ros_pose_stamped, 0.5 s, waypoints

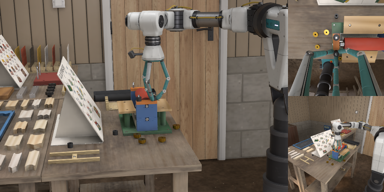R 483 -142 141, 0 0 -100, -52 -86 -1, 14, tips 0 -14 199, 12 7 198, -11 7 198. Base. Camera 754 1628 588, -13 -96 -24, -99 14 -2
pose: {position: {x: 0.4829, y: -0.1421, z: 0.1413}, orientation: {x: -0.963, y: 0.269, z: -0.001, w: 0.003}}
gripper: {position: 0.0143}
thumb: {thumb_x: 0.0000, thumb_y: -0.0136, thumb_z: 0.1988}
index: {index_x: 0.0122, index_y: 0.0070, index_z: 0.1980}
middle: {middle_x: -0.0110, middle_y: 0.0069, middle_z: 0.1981}
base: {forward: 0.0000, left: 0.0000, turn_left: 0.000}

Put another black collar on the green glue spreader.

pose: {position: {x: 0.4827, y: -0.1420, z: 0.1406}, orientation: {x: -0.963, y: 0.269, z: -0.001, w: 0.002}}
gripper: {position: 0.0230}
thumb: {thumb_x: 0.0000, thumb_y: -0.0177, thumb_z: 0.1990}
index: {index_x: 0.0152, index_y: 0.0086, index_z: 0.1991}
middle: {middle_x: -0.0145, middle_y: 0.0086, middle_z: 0.1985}
base: {forward: 0.0000, left: -0.0002, turn_left: 0.000}
